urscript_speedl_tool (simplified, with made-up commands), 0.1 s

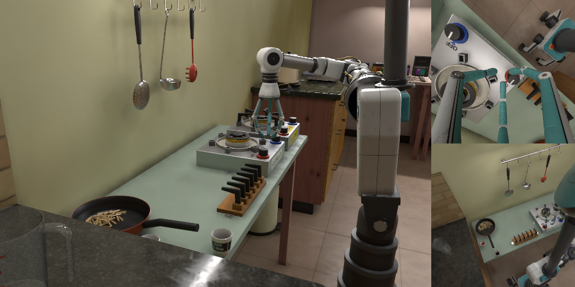R 210 428 1417, 2 100 -4, -22 -3 -97, 29, tips 0 -21 200, 18 11 200, -18 10 200. Camera 1357, 0 31 95, 100 -1 0

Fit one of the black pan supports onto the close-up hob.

speedl(in_tool([-0.027, 0.219, 0.042, 0.05, 0.04, 0.22]), a=5)
rq_move(212)
set_thumb([0.000, 0.000, 0.000])
set_index([0.000, 0.000, 0.000])
set_middle([0.000, 0.000, 0.000])
